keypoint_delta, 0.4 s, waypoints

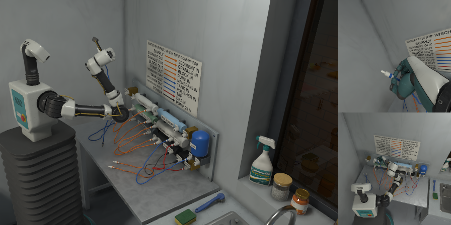R -373 496 1740, -60 42 67, 66 -21 72, 0, tips 17 36 107, 19 52 108, 7 45 63, -10 43 56, -22 42 51. Base. Camera 1970, 2 44 90, 100 -5 0

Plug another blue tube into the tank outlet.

R502500497501500501501500501t501506497i501494497m500499501r500500500l501499500 B500500500
